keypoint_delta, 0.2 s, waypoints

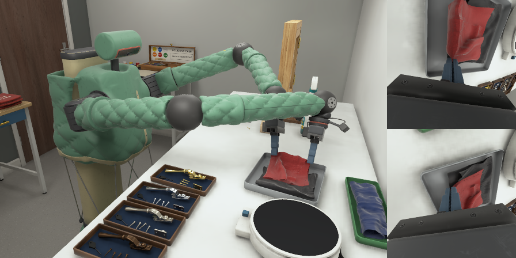R 418 497 903, -19 92 -35, -44 -39 -81, 2. L 306 497 965, -3 89 -45, -52 -40 -76, 2. Base. Camera 558, 0 39 92, 100 0 0

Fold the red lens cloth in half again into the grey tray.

R505514508499500499495495492 L504514508496496493501500499 B500500500
